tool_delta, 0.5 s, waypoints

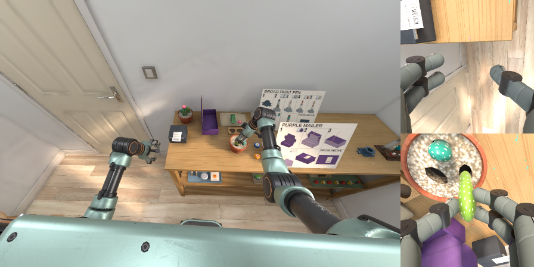R 236 667 462, -25 96 11, -47 -2 -88, 12, tips 0 -16 145, 12 13 146, -12 13 146. L -248 658 364, 18 90 39, -15 42 -90, 50, tips 0 34 145, 12 -33 146, -12 -33 146. Base. Head 3 53. Camera 817, 0 80 60, 100 0 0

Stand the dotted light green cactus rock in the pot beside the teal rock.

R502499509500500499488t500527486i500478490m500478489 L500500500500500500499t500500500i500500500m500500500 B500500500 E501500
